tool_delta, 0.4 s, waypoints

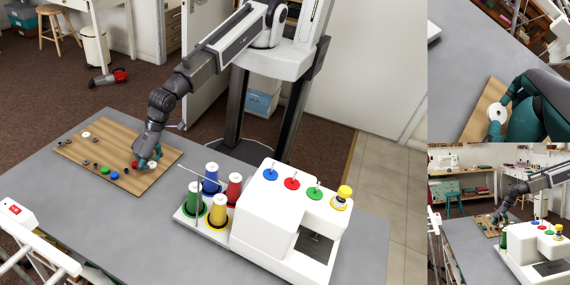R -166 741 727, 7 99 10, -57 13 -81, 8, tips 18 27 105, 18 67 105, 7 33 77, -8 30 70, -17 31 62. Base. Camera 798, 4 65 76, 100 -6 0

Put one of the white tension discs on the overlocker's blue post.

R577480442500499484492t500503499i500498499m500500500r500500499l501500500 B500500500
